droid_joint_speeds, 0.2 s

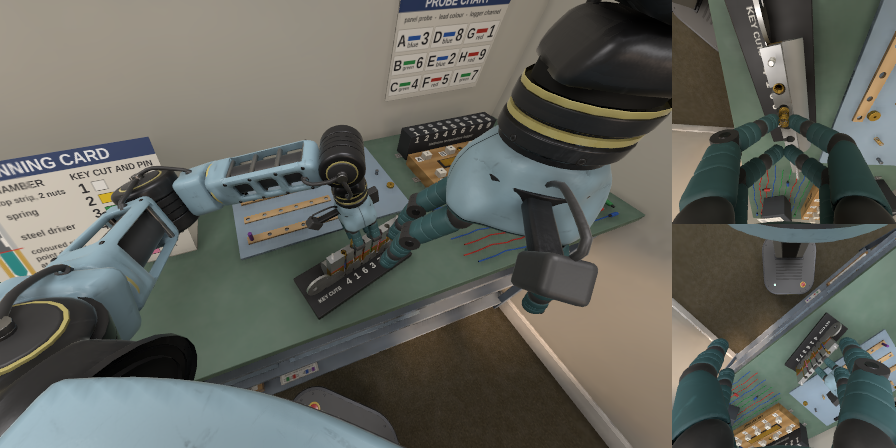R joints 128 29 -81 115 132 -98 2, 282 -44 365, 0 0 -100, 0 100 0, 112, tips 19 -66 131, 19 66 131, -19 66 131, -19 -66 131. L joints 67 40 -66 117 -108 94 115, 442 86 149, 16 -16 -97, 72 70 0, 7, tips 18 11 131, 19 -12 131, -19 -7 128, -19 7 129. Torso joints 728. Base. Head 20 50. Camera 125 27 573, 60 22 -77, 34 -94 0

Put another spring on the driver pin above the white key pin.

[0.00, 0.00, 0.00, 0.00, 0.00, 0.00, 0.00, 0.00, 0.000, 0.000, 0.000, 0.000, 0.000, 0.000, 0.000, 0.000, 0.000, 0.000, 0.000, 0.000, -0.04, 0.01, -0.03, -0.01, -0.05, -0.05, -0.01, 1.00, 0.000, 0.000, 0.000, 0.000, 0.000, 0.000, 0.000, 0.000, 0.000, 0.000, 0.000, 0.000, 0.000, 0.000, 0.000, 0.00, 0.00, 0.00]
